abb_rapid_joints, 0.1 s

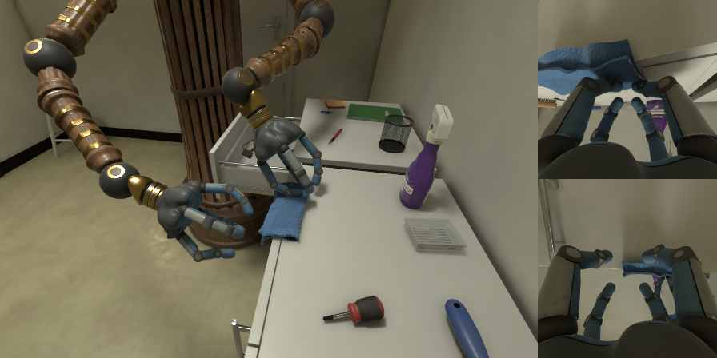R joints 69 57 -108 71 -20 26 24, 816 -344 790, 71 63 -32, -32 69 65, 78, tips 0 -49 179, 49 0 179, 0 49 179, -48 0 179. L joints -7 66 -91 63 27 -85 58, 815 -148 833, 61 26 -75, -77 43 -48, 29, tips 0 25 179, 25 0 179, 0 -24 179, -24 0 179. Torso joints 353. Camera 1188 -504 1223, -67 45 -59, 56 83 -1
T_ROB_R: MoveAbsJ [69.1,57.1,-108.0,71.1,-20.4,26.5,24.3], vmax, fine, tool0;
T_ROB_R: g_MoveTo 77.9;
T_ROB_R: Set_thumb [0.0,-49.0,179.2];
T_ROB_R: Set_index [48.5,-0.2,178.6];
T_ROB_R: Set_middle [0.2,48.5,178.8];
T_ROB_R: Set_ring [-48.5,-0.1,178.9];
T_ROB_L: MoveAbsJ [-6.9,65.8,-91.3,62.8,26.8,-84.7,58.1], vmax, fine, tool0;
T_ROB_L: g_MoveTo 29.3;
T_ROB_L: Set_thumb [0.0,24.6,179.0];
T_ROB_L: Set_index [24.7,0.2,178.9];
T_ROB_L: Set_middle [-0.1,-24.3,178.5];
T_ROB_L: Set_ring [-24.3,0.2,178.6];
Set_torso [353.2];

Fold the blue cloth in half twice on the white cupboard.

T_ROB_R: MoveAbsJ [70.7,54.6,-105.7,73.6,-30.7,23.9,6.5], vmax, fine, tool0;
T_ROB_R: g_MoveTo 77.7;
T_ROB_R: Set_thumb [0.0,-48.8,179.2];
T_ROB_R: Set_index [48.5,-0.2,178.1];
T_ROB_R: Set_middle [0.2,48.1,178.8];
T_ROB_R: Set_ring [-48.3,-0.4,178.8];
T_ROB_L: MoveAbsJ [-7.0,65.6,-91.4,62.6,26.7,-84.5,58.1], vmax, fine, tool0;
T_ROB_L: g_MoveTo 35.3;
T_ROB_L: Set_thumb [0.0,30.4,181.7];
T_ROB_L: Set_index [26.6,1.2,179.8];
T_ROB_L: Set_middle [-0.1,-24.6,178.7];
T_ROB_L: Set_ring [-24.5,0.2,178.5];
